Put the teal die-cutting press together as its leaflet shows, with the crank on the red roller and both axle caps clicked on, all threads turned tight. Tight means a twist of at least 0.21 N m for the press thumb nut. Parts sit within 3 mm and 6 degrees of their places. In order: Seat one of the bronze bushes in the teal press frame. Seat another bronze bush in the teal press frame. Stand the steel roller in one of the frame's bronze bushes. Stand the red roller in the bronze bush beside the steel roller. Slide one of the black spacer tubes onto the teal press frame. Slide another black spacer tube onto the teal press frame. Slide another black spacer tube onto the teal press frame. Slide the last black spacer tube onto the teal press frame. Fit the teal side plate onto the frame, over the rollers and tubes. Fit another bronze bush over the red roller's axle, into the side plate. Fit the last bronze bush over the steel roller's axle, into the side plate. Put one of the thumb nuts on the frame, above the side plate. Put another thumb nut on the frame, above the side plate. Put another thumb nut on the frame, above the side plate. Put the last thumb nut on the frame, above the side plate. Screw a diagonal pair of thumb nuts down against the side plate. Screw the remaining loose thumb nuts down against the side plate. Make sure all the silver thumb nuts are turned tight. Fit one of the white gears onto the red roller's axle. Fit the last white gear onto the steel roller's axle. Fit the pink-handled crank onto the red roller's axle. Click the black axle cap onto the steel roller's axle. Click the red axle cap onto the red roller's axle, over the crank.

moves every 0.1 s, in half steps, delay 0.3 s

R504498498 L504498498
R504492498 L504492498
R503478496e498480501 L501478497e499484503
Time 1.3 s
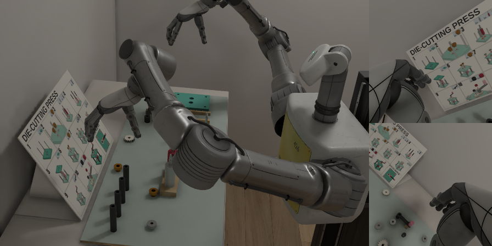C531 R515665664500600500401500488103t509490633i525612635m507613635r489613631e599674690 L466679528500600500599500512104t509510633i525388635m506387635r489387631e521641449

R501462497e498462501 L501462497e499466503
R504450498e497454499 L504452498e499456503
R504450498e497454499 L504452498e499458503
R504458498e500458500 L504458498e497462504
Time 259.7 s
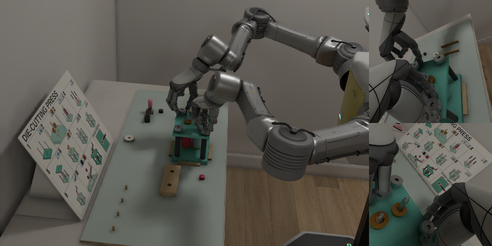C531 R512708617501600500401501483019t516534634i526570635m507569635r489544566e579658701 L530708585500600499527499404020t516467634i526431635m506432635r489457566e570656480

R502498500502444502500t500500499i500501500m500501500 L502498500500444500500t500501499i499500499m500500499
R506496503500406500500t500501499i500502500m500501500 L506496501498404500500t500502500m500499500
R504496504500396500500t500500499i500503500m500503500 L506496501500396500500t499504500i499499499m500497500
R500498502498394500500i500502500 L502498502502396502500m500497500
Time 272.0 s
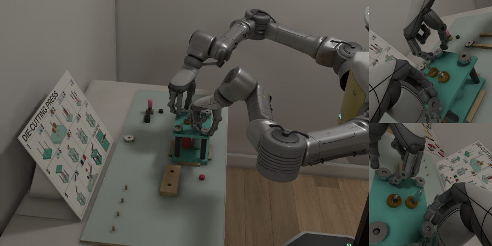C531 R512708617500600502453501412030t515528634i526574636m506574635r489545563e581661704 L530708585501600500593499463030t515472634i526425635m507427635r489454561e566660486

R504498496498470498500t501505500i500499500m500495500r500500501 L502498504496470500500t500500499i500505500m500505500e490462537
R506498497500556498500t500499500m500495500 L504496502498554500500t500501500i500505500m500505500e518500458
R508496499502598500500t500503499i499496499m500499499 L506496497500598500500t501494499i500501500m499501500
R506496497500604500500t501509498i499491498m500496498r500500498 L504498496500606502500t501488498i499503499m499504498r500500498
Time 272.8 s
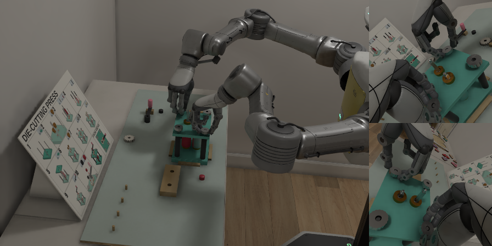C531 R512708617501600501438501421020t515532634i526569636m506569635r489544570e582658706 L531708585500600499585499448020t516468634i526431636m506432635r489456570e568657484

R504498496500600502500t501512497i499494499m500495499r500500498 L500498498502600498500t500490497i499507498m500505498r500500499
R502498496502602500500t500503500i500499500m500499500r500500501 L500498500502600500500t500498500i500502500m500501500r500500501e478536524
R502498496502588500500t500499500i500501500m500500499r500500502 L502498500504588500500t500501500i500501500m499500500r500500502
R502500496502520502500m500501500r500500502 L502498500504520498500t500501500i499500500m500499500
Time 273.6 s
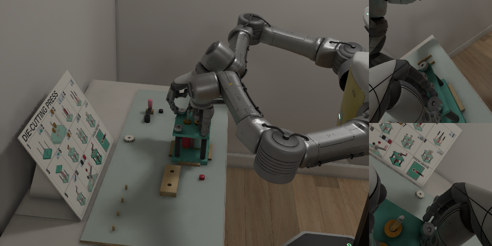C531 R512708616500600500400500499024t515530634i526570636m507571636r489544568e577661698 L530708585500600500512500401023t516468634i526427636m506431635r489456568e569658481

R498500502498396500500t500498500i500502500m500502499 L504500502502396502500
R498498504498398500500r500500501 L504500502500396502500t500501500m500498500r500500501
R498498504498398500500m500500501r500500502 L502498504500396502500m500498501r500500502
R500496500498396498500t500501501i499497500m500499501r500500503 L502498504500396502500t500499501m501501501r500500503
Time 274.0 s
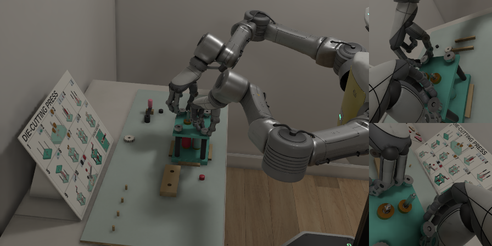C531 R512708616500600501428501430029t515529634i526574636m507574635r489544568e582661706 L530708585501600500576499435028t515471634i526426635m506429634r489456568e570658481

R502496498500392498500t501504501i499494500m500495501 L502498504498392500500t501496501i500504501m501503501e454484603
R504498496498416498500m500495500 L502498504496416500500i500508500m500505500e468458587
R504498498498496498500t501505500i500499500m500495500 L504498502496498502500t500499500i500504500m500505500
R506498499502572498500t500501500m500495500 L504498500498572502500t500499499i500504500m500505500
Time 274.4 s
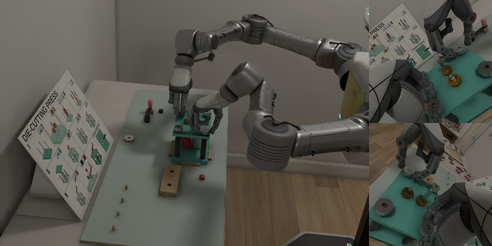C531 R511708617499600501496501400026t515529634i526572636m507573636r489544571e576665698 L530708585501600501600499507027t515471635i526427635m507429635r489456571e561657497

R506496497502602500500t501506498i499494498m500498499r500500499 L504496496500602500500t501492498i500501500m500501499
R506498497500604500500t501512496i499489497m500494497r500500497 L504498498500606500500t502486497i499505499m500504498r500500498
R506500497498602500500t502518495i499489497m500492496e518484524 L502500500502604500500t502481495i498508497m500506496r500500497
R506498497498602502500t501517495r500500497e503512506 L502498500502604500500t502482495i498510497m500508497r500500497
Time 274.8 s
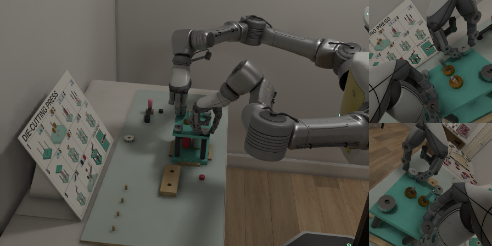C531 R512708617500600502467502406022t515531635i526571636m507569636r489544571e579662703 L530708586500600500598500478022t515470634i526431636m507432636r489456571e564655490

R504498498498602502500t501517495r500500497 L502498498502602500500t501482495r500500497
R504498496498602502500t501516495m499492496r500500497 L500498498502600500500t501483495m499508497r500500497
R504498496500602502500t501509498i499495499m500496499r500500499 L500498498502600500500t501492498i499505499m500504499r500500499e487514515
R502498496502602500500t500499500i500499500m501500500r500500502 L500498498502602498500t500501500i500501500m500501500r500500502e471544533
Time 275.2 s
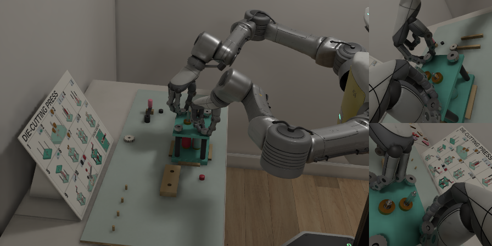C531 R512708617501600500412501453019t516533634i526569635m507568635r489544567e581662705 L530708585500600498555499417020t516467634i526431636m507432635r489456568e571655480

R502498496502572500500i500501500m500501500 L500498500504572498500i500500499m501500500
R502498496502494502500t500499500 L502500500502494498500t500502500i500500499m500500499
R504496500502428502500i500502500m500501500 L504500500498428500500m500499499
R506496503502402500500t500500499m500501500 L506496501500402500500t500502500i499501500
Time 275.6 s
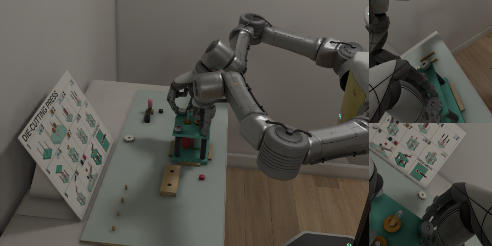C531 R512708617501600499402501518022t515531634i527569636m507570636r489544568e575661695 L530708585500600500493500400022t515468634i526429636m507431636r489456568e568660484

R502498504500396500500t500497500i500504500m500504500e528500545 L506498503502398502500t499503500i499499500m500497500e505520489
R498500500498396500500t500497500 L504498502502396502500i499498500
R498498500498398500500m500502499 L502500502502396502500m500498500
R500496502498398500500r500500501 L502498504500396502500m500499500r500500501
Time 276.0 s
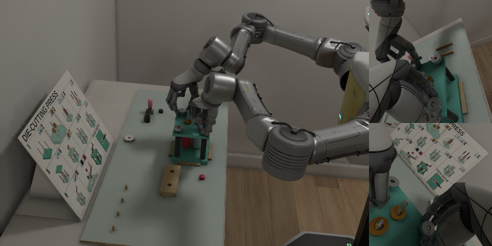C531 R513708617501600502410501457026t515530634i527572636m507573636r489544568e580662704 L530708585500600499552499414026t515470634i526428636m507429635r489456569e571658479

R500494502498398498500i499500500m500499500r500500502 L504498504498396502500r500500502
R500496502498394498500t501504500i499495500m500496500r500500503 L502498504498394502500t501496500i500504500m500503500r500500502
R500498498498390498500t501505500i499494500m500493500 L502498504498392500500t501495500i500506500m500505500r500500502e456480603
R502498496498436498500i500494500m500495500 L502498504498438502500t501495500e476468567
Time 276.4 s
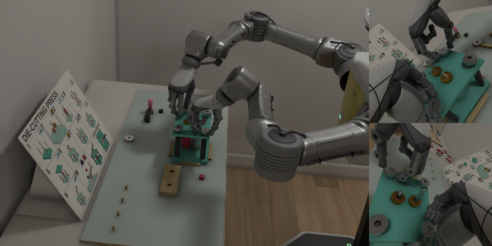C531 R512708617500600502463502407030t515528634i526574636m507574635r489544569e580662703 L531708585501600501597500474030t515472634i525426636m507427635r489456570e565660489

R504498498500524498500t501504500i500499499m500495500 L502498502496524502500t500500499i500506500m500505500
R506498499502586498500t500501500i500497499m499500500 L506498499498586500500t501496499i500501500m500501500
R508496499500604500500t500506498i499493498m500497498r500500499 L506498495500604500500t501490498i500503499m499502499r500500498
R506498497498604500500t501512496i498490498m500493497r500500497 L502498496500606500500t502484496i499506497m499506497r500500497
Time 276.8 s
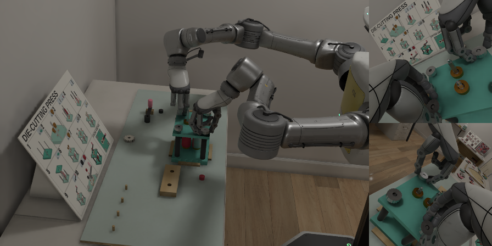C531 R511708617500600501499501400022t515531634i526571636m507569635r489544571e576665697 L530708586500600500600500510023t515471635i525432636m507432635r489456572e560657498

R506498497498602502500t501516495i498489497m500491496e512498517 L500498498502606500500t501483495i499510496m499509496r500500497
R504498498498602502500t501516495i498491497r500500497 L502498500502604500500t501484496i498511497m500508497r500500497
R504498498498602502500t501516495i498490497r500500497 L502498498504600500500t501484496i498511497r500500497
R504496498500598502500t501516495m500492497r500500497 L500498498504596500500t501484496r500500497
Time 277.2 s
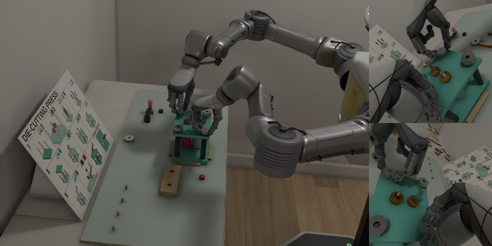C531 R512708617501600501431502428020t516533634i526569636m507569635r489544569e582661706 L531708585500600498578499438020t516468634i526431635m506432635r489456569e569658482

R504496496500568502500t501515495r500500497 L502496500504566500500t501485495r500500497
Rt501515495r500501497 L502496500502528500500t500485495i498512496r500499497
R502496498t501516495r500501497 Lt500485495r500499497
Rt501516495r500501497 Lt500485496r500499497
